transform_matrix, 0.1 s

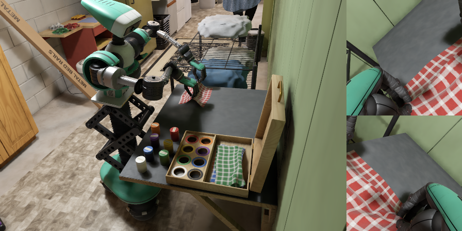R 424 100 65, 3 5 -100, 97 22 4, 0, tips 16 43 123, 21 57 125, 4 57 125, -12 53 122, -28 54 109. L 428 297 65, 4 -4 -100, -98 20 -5, 0, tips 15 -43 122, 21 -56 125, 4 -57 124, -13 -53 122, -28 -55 109. Base. Camera 776 -1253 837, -28 79 -55, 96 29 -8
right matrix: -0.226 0.974 0.035 0.424 0.973 0.224 0.048 0.100 0.039 0.045 -0.998 0.065; gripper: 0.000; thumb: 0.016 0.043 0.123; index: 0.021 0.057 0.125; middle: 0.004 0.057 0.125; ring: -0.012 0.053 0.122; little: -0.028 0.054 0.109
left matrix: -0.199 -0.979 0.039 0.428 -0.979 0.197 -0.042 0.297 0.033 -0.046 -0.998 0.065; gripper: 0.000; thumb: 0.015 -0.043 0.122; index: 0.021 -0.056 0.125; middle: 0.004 -0.057 0.124; ring: -0.013 -0.053 0.122; little: -0.028 -0.055 0.109
base: 0.000 0.000 0.000

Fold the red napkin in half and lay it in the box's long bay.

right matrix: -0.226 0.974 0.035 0.424 0.973 0.224 0.048 0.100 0.039 0.045 -0.998 0.067; thumb: 0.016 0.047 0.121; index: 0.020 0.054 0.124; middle: 0.005 0.055 0.124
left matrix: -0.199 -0.979 0.039 0.428 -0.979 0.198 -0.042 0.297 0.033 -0.046 -0.998 0.067; thumb: 0.016 -0.045 0.121; index: 0.020 -0.054 0.124; ring: -0.013 -0.054 0.122
